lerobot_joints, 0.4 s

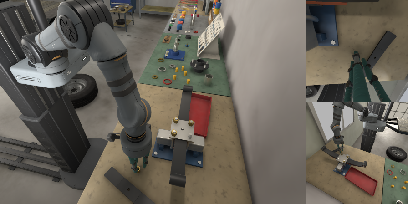R joints 41 -18 57 103 -7 24 -72, 523 -250 51, 0 0 -100, 69 -72 0, 30. Torso joints 886. Base. Camera 633 -539 669, -14 72 -68, 98 21 2
{"j1.pos": 40.9, "j2.pos": -18.0, "j3.pos": 56.8, "j4.pos": 102.5, "j5.pos": -6.9, "j6.pos": 24.0, "j7.pos": -71.9, "grip.pos": 24, "t1.pos": 886.1, "forward.pos": 0.0, "left.pos": 0.0, "turn_left.pos": 0.0}

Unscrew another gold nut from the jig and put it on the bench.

{"j1.pos": 32.2, "j2.pos": -10.8, "j3.pos": 47.5, "j4.pos": 101.7, "j5.pos": -9.4, "j6.pos": 36.1, "j7.pos": -26.6, "grip.pos": 24, "t1.pos": 886.0, "forward.pos": 0.0, "left.pos": 0.0, "turn_left.pos": 0.0}
